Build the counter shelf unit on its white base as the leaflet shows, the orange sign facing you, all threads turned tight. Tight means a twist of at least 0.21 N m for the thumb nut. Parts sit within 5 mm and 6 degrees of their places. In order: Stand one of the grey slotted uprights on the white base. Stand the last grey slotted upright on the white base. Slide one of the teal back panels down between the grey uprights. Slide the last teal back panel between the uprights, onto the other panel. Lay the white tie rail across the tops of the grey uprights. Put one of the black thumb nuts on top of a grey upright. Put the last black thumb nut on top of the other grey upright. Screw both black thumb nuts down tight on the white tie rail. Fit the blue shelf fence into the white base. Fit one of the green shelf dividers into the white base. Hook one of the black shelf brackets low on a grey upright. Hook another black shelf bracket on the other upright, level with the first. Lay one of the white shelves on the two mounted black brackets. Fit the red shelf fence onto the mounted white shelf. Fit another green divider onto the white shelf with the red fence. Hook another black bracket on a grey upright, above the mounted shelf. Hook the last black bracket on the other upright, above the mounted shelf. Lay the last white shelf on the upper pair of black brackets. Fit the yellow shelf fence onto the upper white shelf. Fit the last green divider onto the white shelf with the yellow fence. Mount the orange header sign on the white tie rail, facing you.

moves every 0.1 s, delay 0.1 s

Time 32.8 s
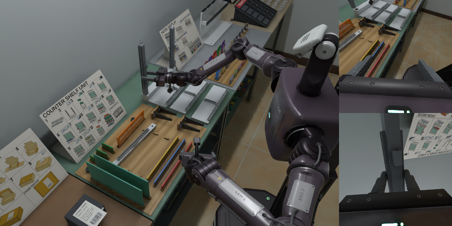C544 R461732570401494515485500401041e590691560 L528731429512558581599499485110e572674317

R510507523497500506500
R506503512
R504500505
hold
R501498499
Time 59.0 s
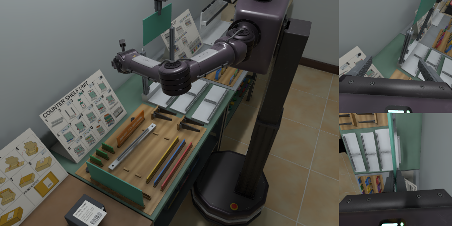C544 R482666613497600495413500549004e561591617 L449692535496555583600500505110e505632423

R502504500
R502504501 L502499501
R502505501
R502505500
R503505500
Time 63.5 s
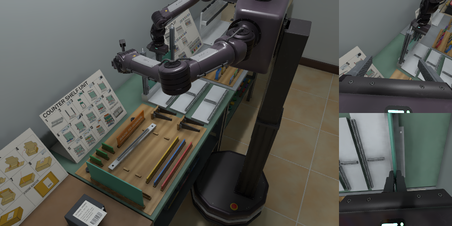C544 R482744612500600500413500549004e546635618 L449692535496555583600500505110e505631423

hold
R502500500500500500518
hold
hold
hold
hold
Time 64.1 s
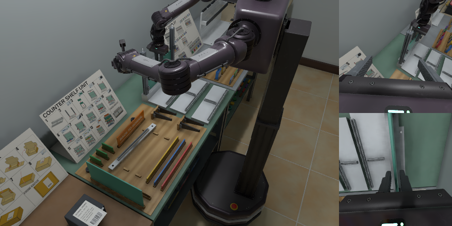C544 R482744612500600500413500549022e546635618 L449692535496555583600500505110e505631423

hold
R502496500 L502499498
R502491500 L501501493
R502484500 L499504485499499500500
R502477501 L498508474498499499500
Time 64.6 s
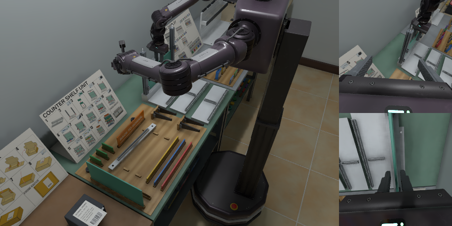C544 R482741612500600500413500549022e547633619 L449693531496556583600500505110e506631422

R502470501 L496512463497497497500
R503465502499500500500 L494517452494494495500
R505458506495499501500 L494520446491492493500
R508451512490497502500e520473518 L493522443489489492500
R512447518485496504540 L493523443488487492460
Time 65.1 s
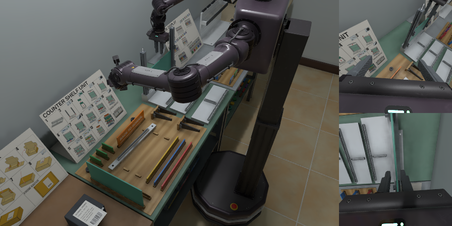C544 R483720615498600493412502547022e554620626 L445703505492566574598490519110e514632414

R515447521480495505540 L493524444488486492460
R516449523477494507540 L494525444488485493460
R517451524476494509540 L494526443487484494500
R519451524477495510540 L494526444488483494460
R520451524480495511540 L495526443488482495460
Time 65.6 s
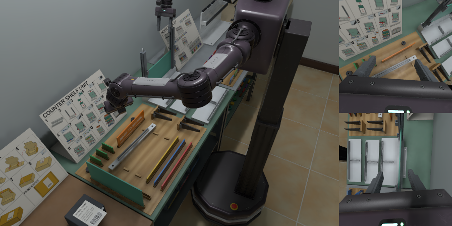C544 R491692627487587453407505536062e574614640 L441717473483582554586485549079e520633410

R519455523485496510540 L497526443488482496460
R516461521491498507534 L498525442489482497460
R512470516495499504500 L499525442490482498470
R508480510 L500526441491483499500
R505490506 L502526442492485499500
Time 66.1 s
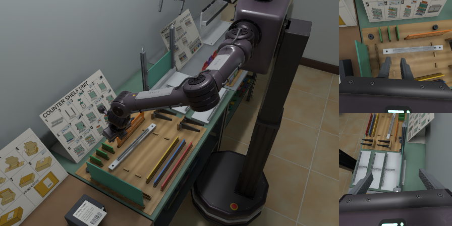C544 R498673637479577439405500532110e581609641 L440731444475591532566492575022e524633407

R503496502 L504524444493487500500
L505521449495490501500
L506517457497493501500
L505512468498496501500
L504507480
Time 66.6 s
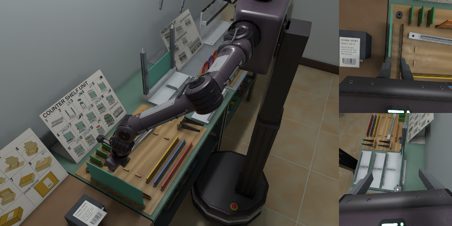C544 R498672638480577439405500531110e580607640 L442743416470594518550499587022e526634406

L503503490
hold
L501499500
hold
hold
L500503502
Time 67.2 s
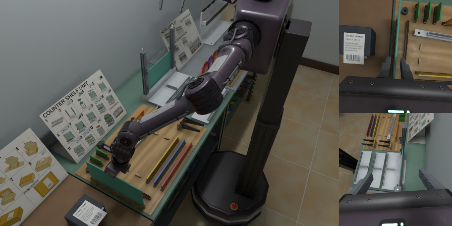C544 R498672638480577439405500531110e580607640 L442745412470594517549500587022e526635406

L498509503
L497514504
L495516504
L496516504499500500500
L497514503
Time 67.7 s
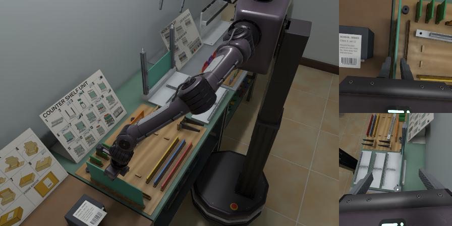C544 R498672638480577439405500531110e580607640 L440752414470594517549500587022e521637409

L498510502
L499505502
L501501501
hold
L501499500500500500478
hold
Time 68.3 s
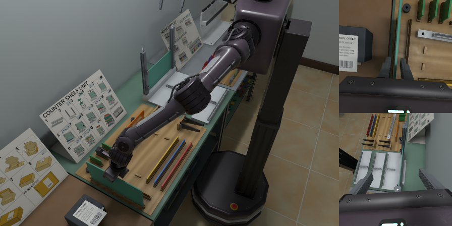C544 R498672638480577439405500531110e580607640 L439756414470594516549500587022e518640412

hold
hold
L502498500
hold
hold
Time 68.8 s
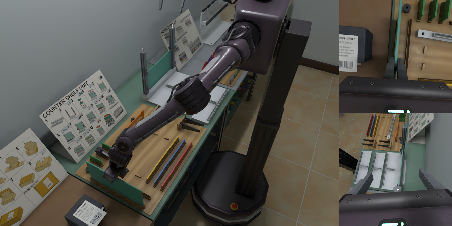C544 R498672638480577439405500531110e580607640 L439756414470594517549500587005e518640412

hold
hold
L501498501
L501497501
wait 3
L501493501
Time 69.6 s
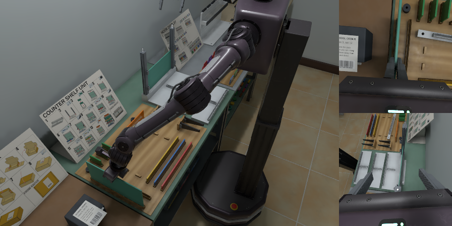C544 R498672638480577439405500531110e580607640 L439756415470594517549500587005e518640412

L501486501
L502478500
L502473501
L501471506
L500473512501502499500
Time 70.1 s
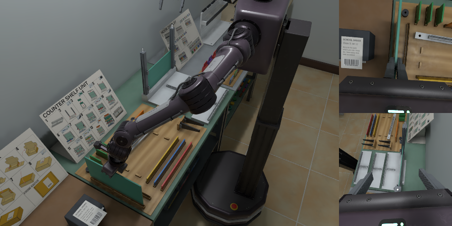C544 R498672638480577439405500531110e580607640 L439746415470594516549501587005e521637409

L498473525501504496500
L496472538502506494500
L495472549502509493500
L496472556502511492500
L497471559503512492500e470496522
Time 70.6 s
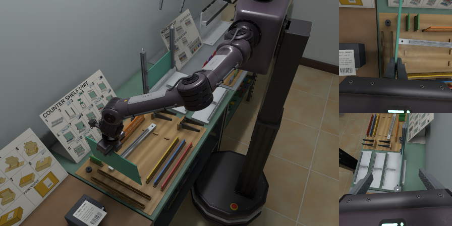C544 R498672638480577439405500531110e580607640 L436732433482596522559493581005e519635410

L498470560503513493500e471493526
L499469558502514495500
L501470557502515497500
L502468556502516500500
L503467555501516503500
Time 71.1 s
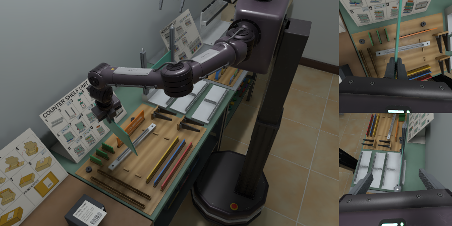C544 R498672638480577439405500531110e580607641 L434714468498596528579484560005e505631423

L504468553498515507500
L504470550497513510500e490490515
L504475544498509510500e492490512
L504482536498505508500e491492515
L503489525499503504500
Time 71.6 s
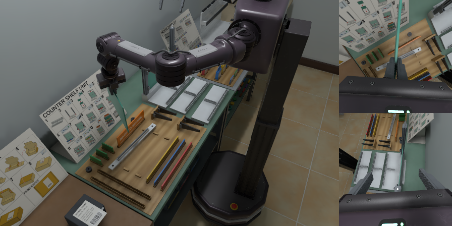C544 R498672638480577439405500531110e580607641 L435701492490596525590498543005e501627428

L502494515
L501497507500500501500
hold
L502499499500500500500
hold
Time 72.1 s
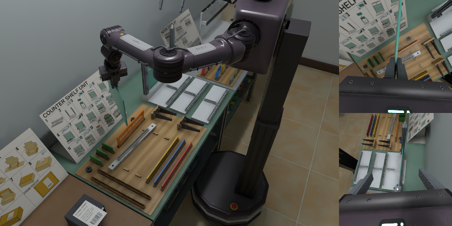C544 R498672638480577439405500531110e580607641 L436699498488596524591501542005e499625431

B500500499
B499505492
B498514479
B497525465
R501498495500500500500 B496533453
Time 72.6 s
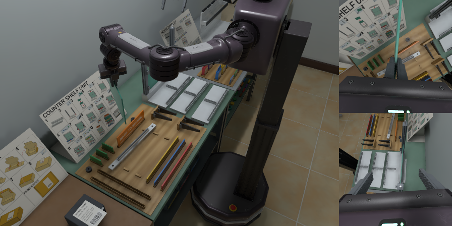C544 R504672640476577440407500537110e586607636 L434699504489596525593501536005e493625432

B496540442
B496545435
B495549430
B495549429
B496547431
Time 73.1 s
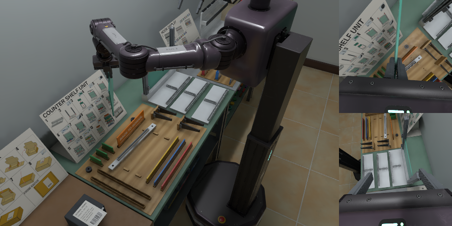C544 R528672636462577448419500559110e607607613 L426699521496596527599501512005e466625438

B496544436
B496538444
B497531455
B498522468
B498512482
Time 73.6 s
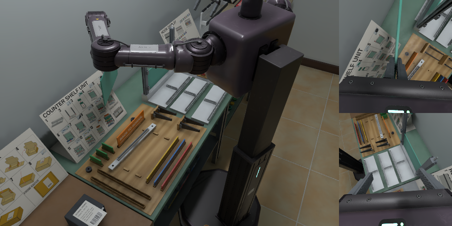C544 R545672629453577456432500574110e618607592 L423699537502596527600501492005e446625448

hold
hold
hold
hold
R500499497
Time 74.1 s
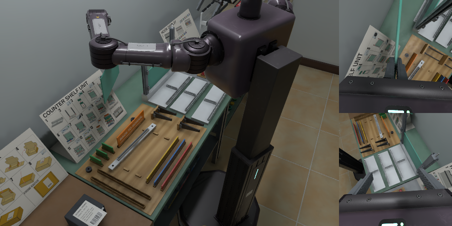C544 R547672630452576457433500574110e619607591 L424699538501596527600501491005e446625449

hold
hold
hold
hold
L503494502
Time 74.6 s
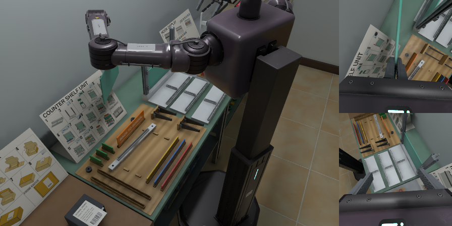C544 R547672629453577457433500574110e619607591 L423699538502596527600501491005e446625448

L505489505
L509481512501500501500
L514473518502501501500e501488515
L520465525503502501500e503479519
L525460531504502502500e505474521
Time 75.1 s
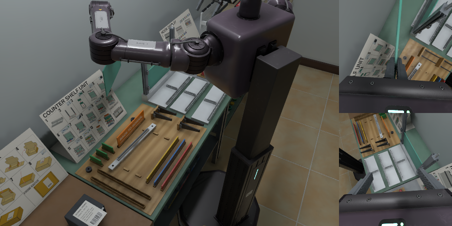C544 R547672629453577457433500574110e619607591 L429687546501595530599502490005e446619453

L529458534505503502500e506477524
L533460535505504502500e507480526
L536463536504505502500e510477529
L537466537504506502500e513476532
L538468538504506502500e515480535
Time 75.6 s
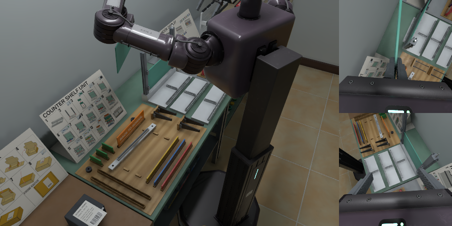C544 R547672629453577457433500574110e619607591 L444668565500593536598507483005e449609463

L540471538503506502500e517484539
L542474538501507501500e524479541
L542477538500508501500e530478543
L542480540500509501500e534484546
L542485540499510500500e539491549
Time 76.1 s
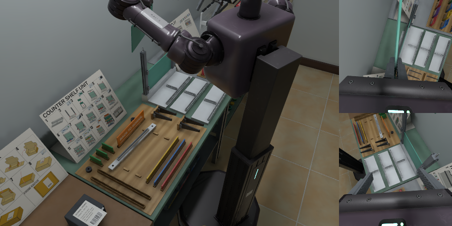C544 R547672629453577457433500574110e619607591 L469653590503593538594510469005e464596488

L538493538497510499500e545497551
L531501535496509498500e550501549
L522509528496507498500e550507544
L512515521496506498500e547517539
L504522515497504498500e539526534
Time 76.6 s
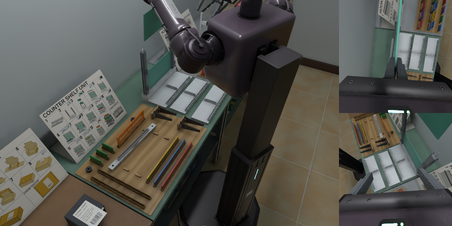C544 R547672630452577457433500574110e619607591 L484655607511595529589504454005e484595508

L499525512498503499500e532530528
L496521506e520524518
L497512501500500500500e510515509
L499506497e505508504
Le504504502
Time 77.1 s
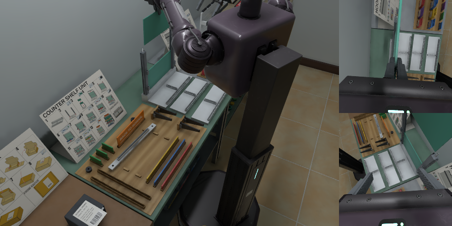C544 R547672630453577457433500574110e619607591 L483665614514596526587500451005e496606519

hold
L500499495500500500500
hold
hold
L500500495
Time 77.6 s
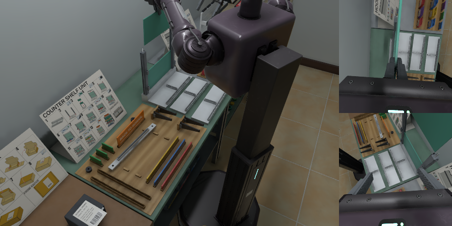C544 R547672630452577457433500574110e619607591 L483665614514596525587500451005e497606520

hold
L500500495
L499503495
L499505494
L499505494
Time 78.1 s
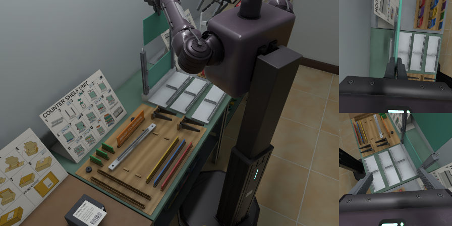C544 R547672630452577457433500574110e619607591 L482667614514596525587500451005e496606519

L499505495
L500506495
L500505495
L500505495
L500505495
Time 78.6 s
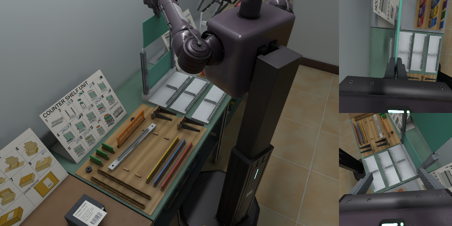C544 R547672630453577457433500574110e619607591 L482670613514596525587500451005e494607519

L501505495
L501504496
L502504497501500499500
L502505497
L501505496501500499500
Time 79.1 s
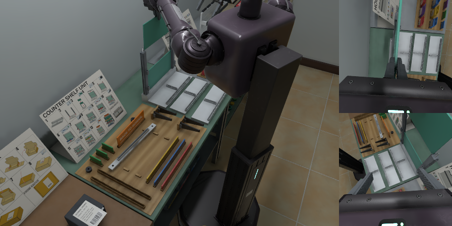C544 R547672630452577457433500574110e619607591 L482673614515595526587500451005e493609519

L500505495502500499500
L499504494502500499500
L499504493
L500504494501500499500
L501504494
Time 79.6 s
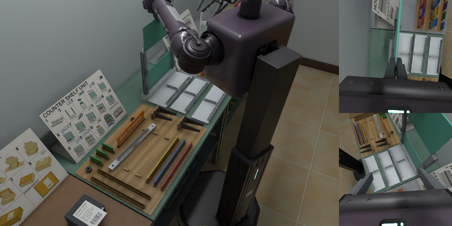C544 R547672629453577457433500574110e619607591 L482675613516595528587500451005e488609517

L500504494
L500505495501500499500
L500505495
L499504494
L500503495
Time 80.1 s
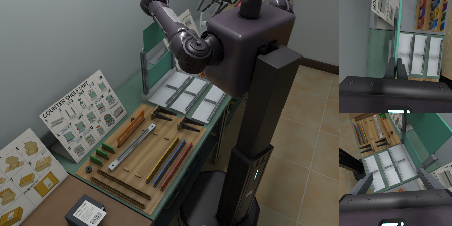C544 R547672630452577457433500574110e619607591 L482678613517594529587500451005e484610515

hold
hold
hold
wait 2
L499499494
L499500493
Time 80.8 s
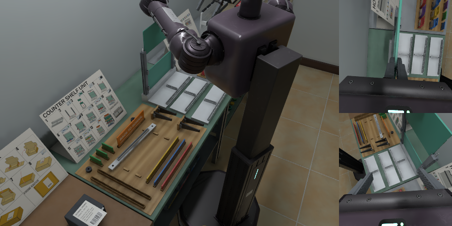C544 R547672630452577457433500574110e619607591 L482679612517594529587500451005e484610515

L499500493
hold
hold
L501501496
L501506496
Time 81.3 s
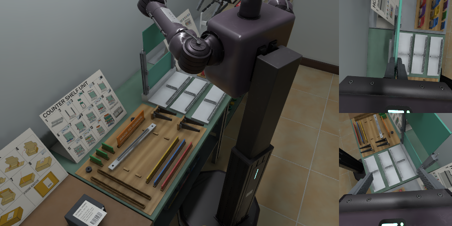C544 R547672630453577457433500574110e619607591 L481679611517594529587500451005e482610514

L500513496
L500524496
L500534496
L500539496
L500539496
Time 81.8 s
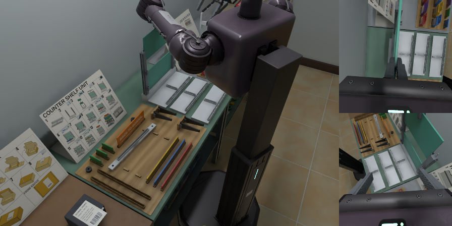C544 R547672630453577457433500574110e619607591 L481692611517594530587500451005e479618514

L500535496500500501500
L500528496
L500519496
L500511496
L500505495
